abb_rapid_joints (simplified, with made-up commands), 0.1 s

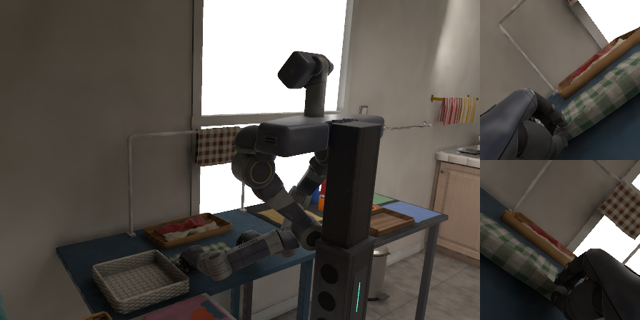R joints 14 35 -135 96 -36 -111 119, 325 -13 28, 57 -3 -82, 82 -5 57, 0, tips 16 45 122, 21 58 125, 4 57 124, -12 51 121, -28 55 109. L joints 68 -39 -10 106 72 -65 -107, 356 203 28, 55 -12 -82, -80 18 -57, 0, tips 16 -45 122, 21 -58 125, 4 -55 124, -13 -51 121, -28 -55 110. Torso joints 630. Base. Camera -634 997 706, 68 -70 -22, -71 -70 4
T_ROB_R: MoveAbsJ [14.2,34.9,-134.7,95.6,-35.9,-111.2,119.1], v10, fine, tool0;
T_ROB_R: g_MoveTo 0.0;
T_ROB_R: Set_thumb [15.7,44.7,122.4];
T_ROB_R: Set_index [20.7,58.1,125.4];
T_ROB_R: Set_middle [4.1,56.6,124.4];
T_ROB_R: Set_ring [-11.8,50.8,121.0];
T_ROB_R: Set_little [-28.0,54.9,109.4];
T_ROB_L: MoveAbsJ [67.9,-38.9,-10.3,106.1,72.4,-65.0,-106.8], v10, fine, tool0;
T_ROB_L: g_MoveTo 0.0;
T_ROB_L: Set_thumb [16.3,-44.7,121.6];
T_ROB_L: Set_index [21.2,-58.3,124.9];
T_ROB_L: Set_middle [3.7,-55.0,123.6];
T_ROB_L: Set_ring [-12.6,-51.3,120.8];
T_ROB_L: Set_little [-27.5,-55.0,109.6];
Set_torso [630.0];
Set_base [0.0,0.0,0.0];

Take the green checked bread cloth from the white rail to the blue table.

T_ROB_R: MoveAbsJ [16.0,36.0,-134.0,98.3,-32.9,-109.1,117.9], v150, fine, tool0;
T_ROB_R: Set_thumb [15.7,42.7,121.9];
T_ROB_R: Set_index [20.7,55.6,124.3];
T_ROB_R: Set_middle [4.1,58.6,124.9];
T_ROB_R: Set_ring [-12.8,56.7,120.9];
T_ROB_R: Set_little [-28.0,58.9,109.4];
T_ROB_L: MoveAbsJ [69.5,-39.2,-12.6,108.6,66.0,-64.6,-102.3], v100, fine, tool0;
T_ROB_L: g_MoveTo 0.5;
T_ROB_L: Set_thumb [15.8,-41.7,122.1];
T_ROB_L: Set_index [20.7,-56.8,123.9];
T_ROB_L: Set_middle [3.7,-58.5,124.1];
T_ROB_L: Set_ring [-12.6,-57.8,121.3];
T_ROB_L: Set_little [-27.6,-59.5,109.6];
Set_base [0.1,0.1,0.0];
